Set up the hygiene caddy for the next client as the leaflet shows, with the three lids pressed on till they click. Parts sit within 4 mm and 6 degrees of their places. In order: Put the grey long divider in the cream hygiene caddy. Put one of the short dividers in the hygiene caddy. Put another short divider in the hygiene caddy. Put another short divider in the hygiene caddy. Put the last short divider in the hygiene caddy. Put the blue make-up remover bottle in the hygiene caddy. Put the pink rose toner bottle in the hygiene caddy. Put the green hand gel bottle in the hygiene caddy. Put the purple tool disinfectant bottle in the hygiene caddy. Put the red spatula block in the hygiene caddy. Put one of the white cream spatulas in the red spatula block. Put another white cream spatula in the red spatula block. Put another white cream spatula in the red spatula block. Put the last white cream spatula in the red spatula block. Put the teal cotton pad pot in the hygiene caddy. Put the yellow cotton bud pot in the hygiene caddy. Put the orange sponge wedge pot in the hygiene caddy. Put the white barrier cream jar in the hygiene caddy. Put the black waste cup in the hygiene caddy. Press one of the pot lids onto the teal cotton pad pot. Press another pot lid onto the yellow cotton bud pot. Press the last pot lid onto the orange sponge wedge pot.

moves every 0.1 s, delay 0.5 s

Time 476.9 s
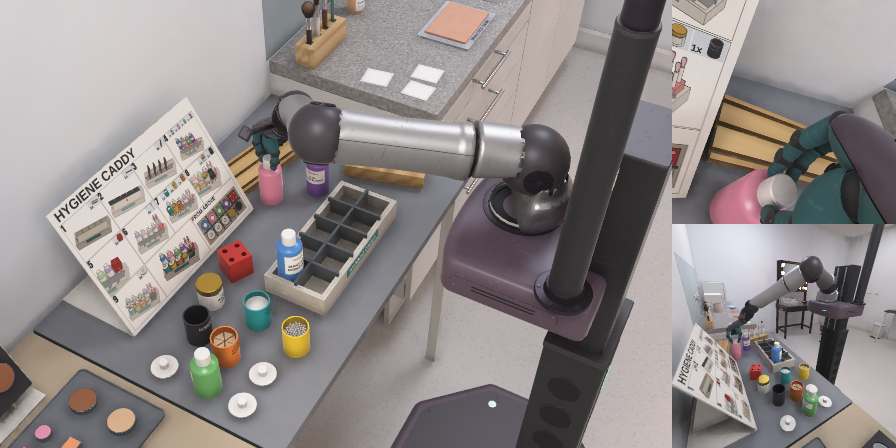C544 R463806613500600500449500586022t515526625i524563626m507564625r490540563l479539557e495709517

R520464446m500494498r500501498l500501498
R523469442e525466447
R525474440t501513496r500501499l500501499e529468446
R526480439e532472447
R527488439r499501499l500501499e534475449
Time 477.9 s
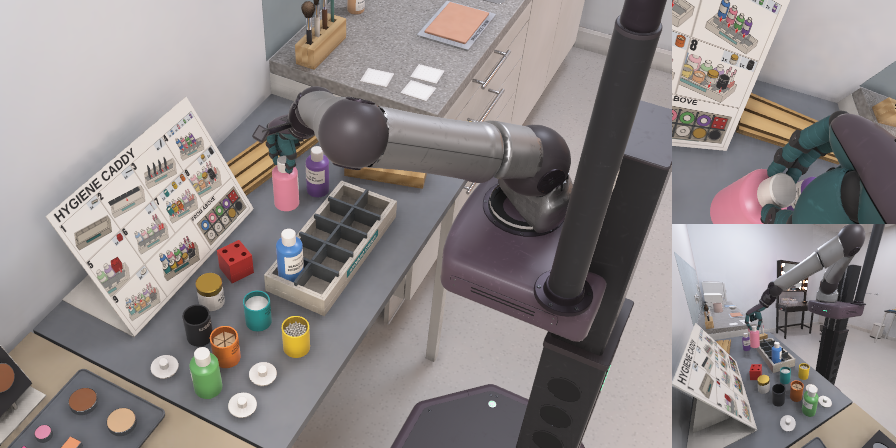C544 R475782580500600500449500586021t515527624i524563626m506563625r490541557l479541552e507685487

R506514493e498514491
R503507498e498508496
Re500501499
hold
hold
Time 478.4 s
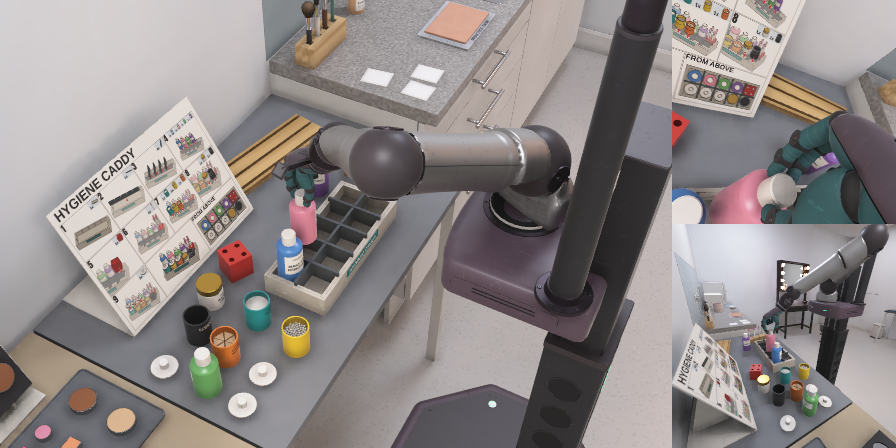C544 R484787561500600500449500586021t515527624i524562626m506563625r490543556l478542550e517686468

hold
R501500501
R501502501500500501500
R501504501
R501505501
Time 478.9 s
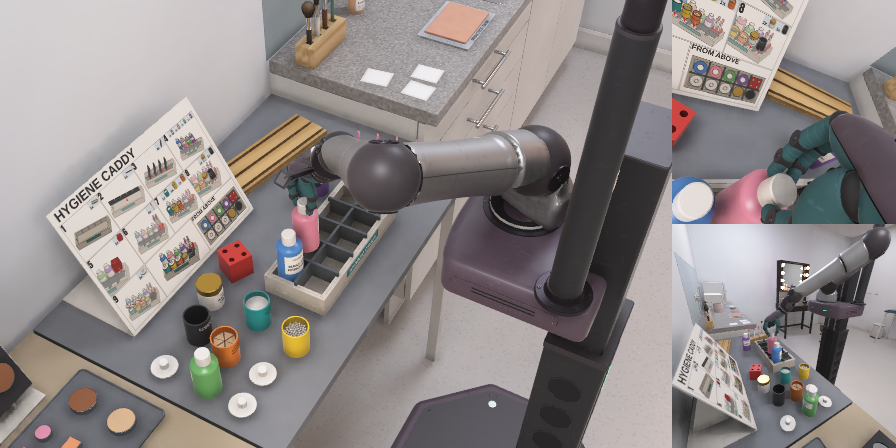C544 R485789560500600500449500586021t515527624i524562626m506563625r490543556l478542550e517688467

R501505500
R501506501
R501506500
R502506500
R502506500
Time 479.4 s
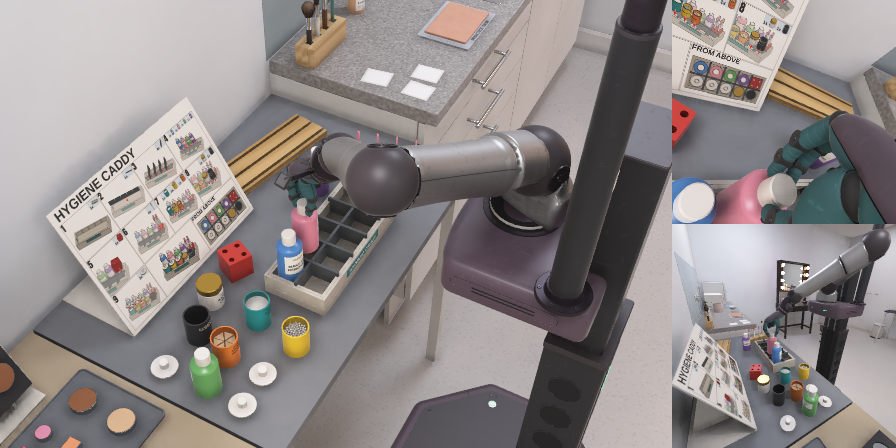C544 R484791560499600500449500586021t515527624i524562626m506563625r490543556l478542550e516690467

R502506500
R501505501
R501505501
R502505501
R502506500
